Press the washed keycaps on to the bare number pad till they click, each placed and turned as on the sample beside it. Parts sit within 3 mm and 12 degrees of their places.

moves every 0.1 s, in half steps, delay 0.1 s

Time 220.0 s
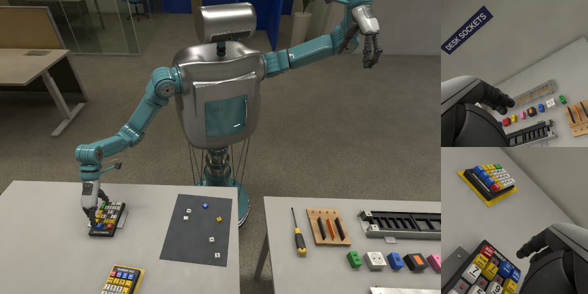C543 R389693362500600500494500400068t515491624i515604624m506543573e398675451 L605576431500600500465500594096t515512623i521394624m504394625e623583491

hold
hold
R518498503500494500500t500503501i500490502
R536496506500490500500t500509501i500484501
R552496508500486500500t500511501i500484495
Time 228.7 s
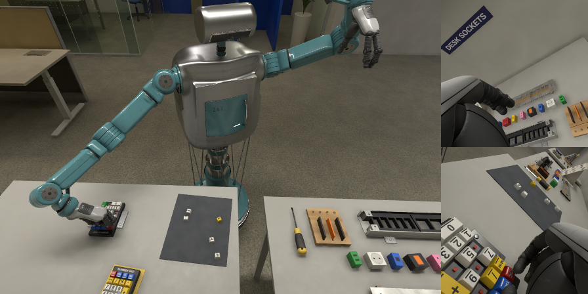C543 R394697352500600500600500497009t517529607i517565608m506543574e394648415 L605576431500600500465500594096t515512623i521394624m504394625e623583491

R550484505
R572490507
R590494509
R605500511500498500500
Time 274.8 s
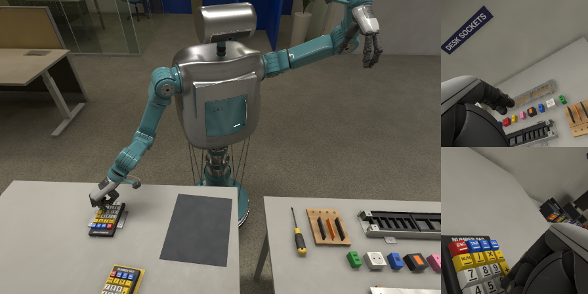C543 R390697369485598490418482446000t521544580i517548625m506544575e410683454 L605576431500600500465500594096t515512623i521394624m504394625e623583491

R502536508
hold
R501536506
hold
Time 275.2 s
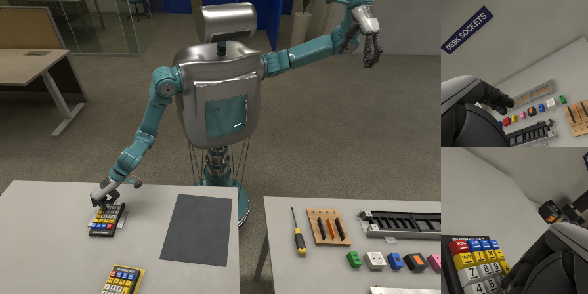C543 R391697369484598488418480446000t521544580i517548625m506544575e410683456 L605576431499600500465500594096t515512623i521394624m504394625e623583491

hold
R498508501
R501486497
R514480496
R534482498
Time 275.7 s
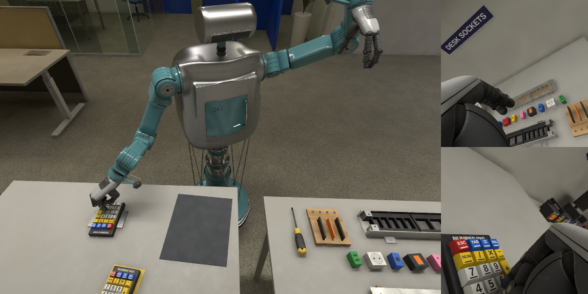C543 R391695369485598491418483446000t521544580i517548625m506544575e410683453 L604576430500600500465500594096t515512623i521394624m504394625e623583491

R544496499e512502488
R543504497
R527510498
R510516501
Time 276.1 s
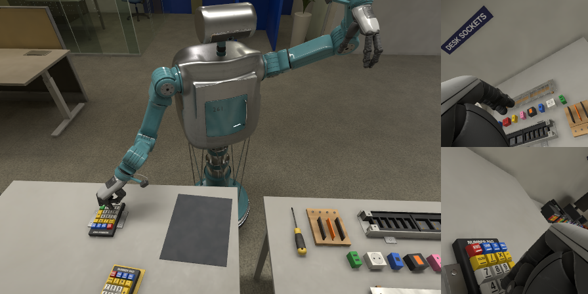C543 R399695369485598491418483446000t521544580i517548624m506544575e413684451 L605576431500600500465500594096t515512623i521394624m504394625e623583491

R502522503
R500524504
R501530506i500501500
R502536508
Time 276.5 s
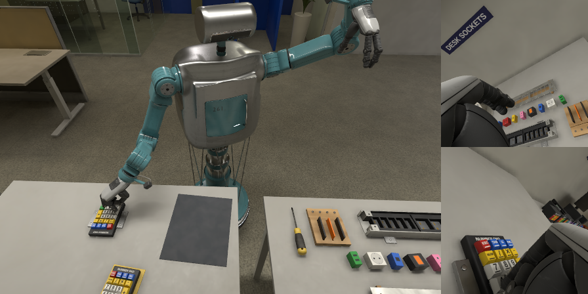C543 R400697369485598490418482446000t521544580i517547624m506544575e414684453 L605576431500600500465500594096t515512623i521394624m504394625e623583491

R502538508
Ri500499500
hold
hold
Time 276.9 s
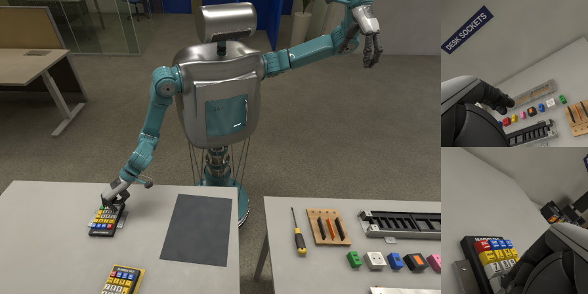C543 R400697369484598487418480446000t521544580i517548625m506544575e414685454 L605576431499600500465500594096t515512623i521394624m504394625e623583491

R498510501
R495486496
R486480485
R481484481
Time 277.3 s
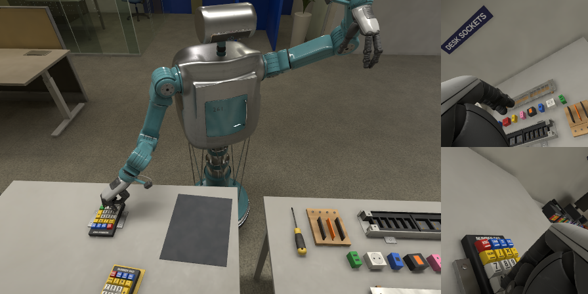C543 R400696369485598490418483446000t521544580i517548625m506544575e414684452 L605576430500600500465500594096t515512623i521394624m504394625e623583491

R479496480
R479504480e487492489
R484508486
R494514494
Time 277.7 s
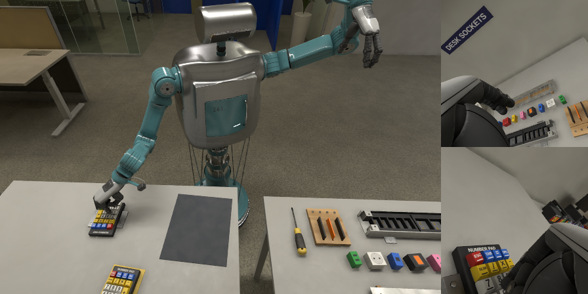C543 R396695365486599491418483446000t521544580i517548624m506544575e412683448 L605576431500600500465500594096t515512623i521394624m504394625e623583491

R501520502
R503524505
R502530508i500501500
R502538508
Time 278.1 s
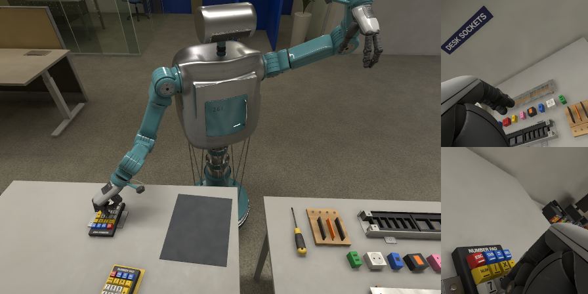C543 R395697364485598489418482446000t521544580i517548625m506544575e412683450 L605576431500600500465500594096t515512623i521394624m504394625e623583491

R502536508
R502536508
hold
hold
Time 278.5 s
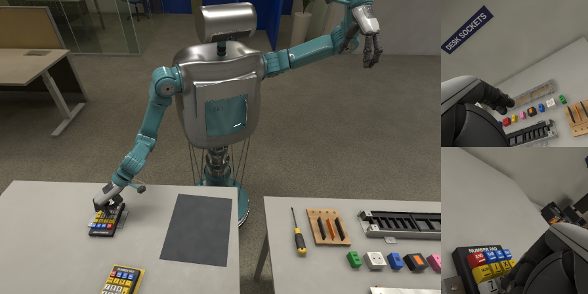C543 R395697364484598488418480446000t521544580i517547624m506544575e412683450 L605576431499600500465500594096t515512623i521394624m504394625e623583491

R501508502
R498484497
R488478488
R480484482i500501500
